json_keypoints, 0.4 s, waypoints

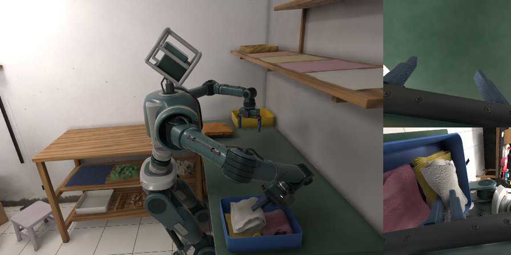R 311 -369 100, -74 7 -67, -67 7 74, 11. L 461 212 185, 0 0 -100, 72 -69 0, 110. Base. Camera 55 -1073 723, 5 93 -36, 99 -8 -7
{"right": {"points": [398.8, -377.0, 181.1, 320.8, -369.9, 88.9, 300.3, -367.8, 111.5]}, "left": {"points": [460.8, 212.7, 305.3, 507.3, 167.1, 185.4, 413.9, 257.2, 185.2]}, "base": [0.0, 0.0, 0.000]}

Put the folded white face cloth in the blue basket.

{"right": {"points": [439.0, -380.4, 176.9, 366.1, -374.2, 80.9, 347.0, -372.4, 99.2]}, "left": {"points": [461.0, 212.7, 305.2, 507.4, 167.1, 185.3, 414.1, 257.3, 185.1]}, "base": [0.0, -0.1, 0.000]}
